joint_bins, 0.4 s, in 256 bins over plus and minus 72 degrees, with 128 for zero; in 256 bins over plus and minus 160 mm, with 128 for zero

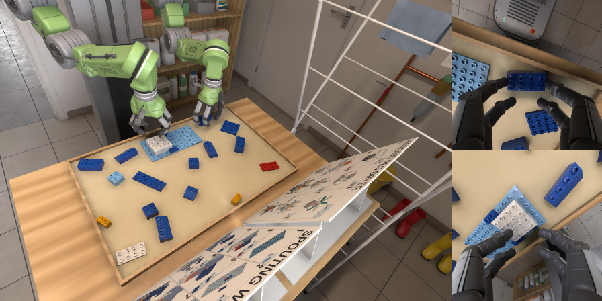R joints -19 -38 82 67 124 154 -92, 371 -62 909, -12 11 -99, -66 -75 0, 41, tips 18 -29 146, 18 27 145, -18 27 145, -18 -28 146. L joints -7 -39 64 86 122 145 58, 376 160 872, 0 0 -100, -32 95 0, 58, tips 18 36 147, 18 -38 147, -18 -26 145, -18 26 145. Torso joints 726. Base. Camera 933 -294 1448, -48 51 -71, 61 78 15

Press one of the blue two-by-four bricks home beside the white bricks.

143 116 122 152 134 118 202 83 128 130 128 128 126 128 128 126 128 128 129 128 126 125 137 125 121 137 127 84 128 111 120 128 149 115 128 145 120 128 111 120 126 128 128 128
